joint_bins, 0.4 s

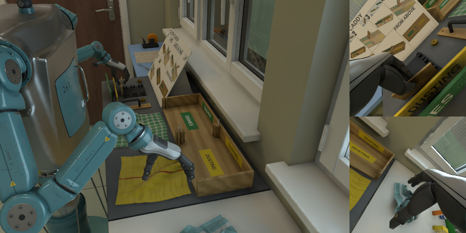R joints 15 30 -14 133 18 -96 30, 426 -239 189, 0 0 -100, 100 0 0, 96, tips 15 -12 123, 21 106 124, 4 106 125. L joints -26 31 65 75 78 -67 -63, 169 672 61, 7 1 -100, -99 -12 -7, 15, tips 15 -32 124, 21 -62 125, 4 -62 126. Torso joints 331. Base. Camera 445 -845 735, 1 86 -51, 100 -2 -2

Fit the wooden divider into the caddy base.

128 128 128 128 128 128 128 255 128 128 128 128 128 128 128 128 128 129 128 127 125 128 129 125 36 128 127 128 128 128 128 128 129 128 128 128 128 128
